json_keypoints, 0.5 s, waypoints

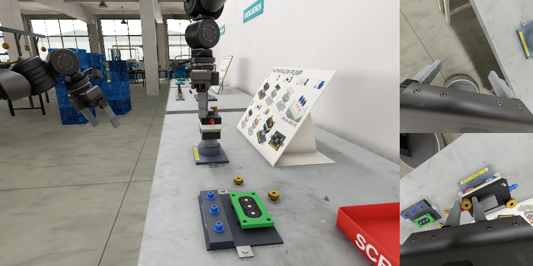R 552 -142 154, 0 0 -100, 91 42 0, 26. L 426 158 111, 40 -11 -91, -3 -99 11, 110. Base. Camera -7 -512 298, 79 54 -29, 56 -83 -2
{"right": {"points": [551.5, -141.8, 273.9, 530.8, -151.8, 153.9, 572.8, -132.2, 154.0]}, "left": {"points": [378.1, 171.3, 219.9, 424.7, 93.0, 118.3, 428.2, 222.1, 103.5]}, "base": [0.0, 0.0, 0.000]}

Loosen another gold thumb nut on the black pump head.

{"right": {"points": [552.1, -141.8, 273.8, 535.9, -125.6, 153.8, 568.4, -158.6, 153.9]}, "left": {"points": [378.0, 171.1, 220.2, 424.7, 92.8, 118.6, 428.2, 221.9, 103.8]}, "base": [-0.2, 0.0, 0.000]}
